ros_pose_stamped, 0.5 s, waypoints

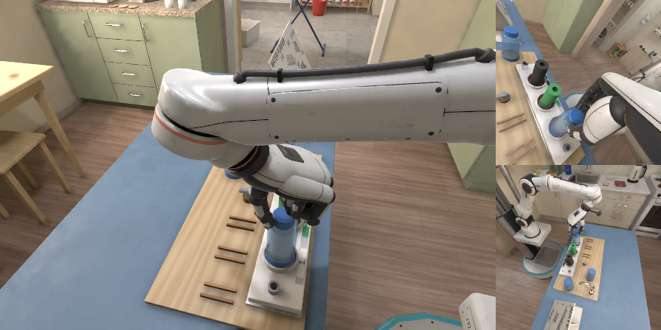R 583 -50 181, 2 0 -100, -81 -59 -1, 20, tips 20 38 177, 22 95 178, 10 64 89, -14 61 79, -31 59 72. Base. Camera 543 294 606, 22 -72 -66, -96 -28 -2
pose: {position: {x: 0.5827, y: -0.0499, z: 0.1812}, orientation: {x: -0.892, y: 0.451, z: -0.009, w: 0.002}}
gripper: {position: 0.0204}
thumb: {thumb_x: 0.0202, thumb_y: 0.0378, thumb_z: 0.1768}
index: {index_x: 0.0217, index_y: 0.0953, index_z: 0.1777}
middle: {middle_x: 0.0095, middle_y: 0.0638, middle_z: 0.0893}
ring: {ring_x: -0.0140, ring_y: 0.0612, ring_z: 0.0794}
little: {little_x: -0.0310, little_y: 0.0593, little_z: 0.0723}
base: {forward: 0.0000, left: 0.0000, turn_left: 0.000}

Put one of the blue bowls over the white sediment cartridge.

pose: {position: {x: 0.5828, y: -0.0500, z: 0.1814}, orientation: {x: -0.886, y: 0.464, z: -0.003, w: 0.003}}
gripper: {position: 0.0185}
thumb: {thumb_x: 0.0203, thumb_y: 0.0382, thumb_z: 0.1768}
index: {index_x: 0.0218, index_y: 0.0953, index_z: 0.1777}
middle: {middle_x: 0.0095, middle_y: 0.0632, middle_z: 0.0896}
ring: {ring_x: -0.0142, ring_y: 0.0615, ring_z: 0.0790}
little: {little_x: -0.0305, little_y: 0.0593, little_z: 0.0724}
